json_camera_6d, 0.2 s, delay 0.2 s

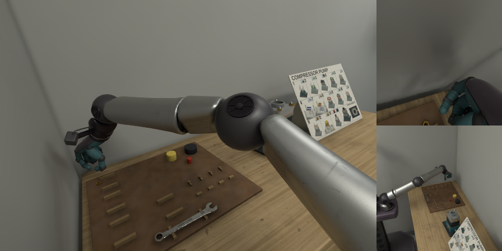R -302 145 590, 9 91 39, -93 -6 36, 11, tips 17 28 106, 18 66 108, 6 43 74, -10 40 66, -21 39 60. Base. Camera 417, -9 -91 -40
{"arm": {"position": [-0.302, 0.145, 0.590], "rotation": [-0.352, 0.401, -0.846, -0.931, -0.060, 0.360], "gripper": 0.011, "thumb": [0.017, 0.028, 0.106], "index": [0.018, 0.066, 0.108], "middle": [0.006, 0.043, 0.074], "ring": [-0.010, 0.040, 0.066], "little": [-0.021, 0.039, 0.060]}, "base": [0.000, 0.000, 0.000]}

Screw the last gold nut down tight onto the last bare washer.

{"arm": {"position": [-0.305, 0.158, 0.603], "rotation": [-0.465, 0.372, -0.803, -0.882, -0.111, 0.459], "gripper": 0.007, "thumb": [0.017, 0.032, 0.105], "index": [0.018, 0.062, 0.106], "middle": [0.006, 0.043, 0.074], "ring": [-0.010, 0.040, 0.064], "little": [-0.021, 0.039, 0.058]}, "base": [0.000, 0.000, 0.000]}
